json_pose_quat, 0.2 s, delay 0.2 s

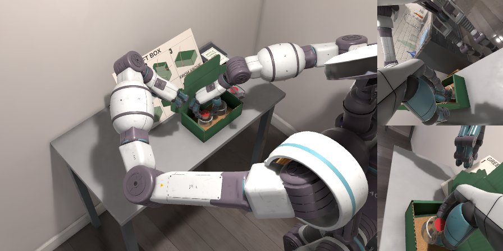R 624 -54 884, 2 2 -100, 59 81 3, 34, tips 21 29 153, 29 84 155, 5 84 154. L 688 77 1014, 18 -40 -90, 91 41 0, 44, tips 21 -26 153, 30 -90 155, 6 -91 154. Camera -141 754 2224, 45 -42 -79, -68 -74 0
{"right": {"position": [0.624, -0.054, 0.884], "rotation": [0.006, 0.312, 0.950, 0.015], "gripper": 0.034, "thumb": [0.021, 0.029, 0.153], "index": [0.029, 0.084, 0.155], "middle": [0.005, 0.084, 0.154]}, "left": {"position": [0.688, 0.077, 1.014], "rotation": [0.189, 0.530, 0.817, -0.124], "gripper": 0.044, "thumb": [0.021, -0.026, 0.153], "index": [0.030, -0.090, 0.155], "middle": [0.006, -0.091, 0.154]}}

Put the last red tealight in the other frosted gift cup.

{"right": {"position": [0.624, -0.060, 0.908], "rotation": [0.006, 0.320, 0.947, 0.015], "gripper": 0.063, "thumb": [0.021, 0.014, 0.153], "index": [0.029, 0.100, 0.155], "middle": [0.005, 0.100, 0.154]}, "left": {"thumb": [0.021, -0.026, 0.152], "middle": [0.006, -0.090, 0.155]}}
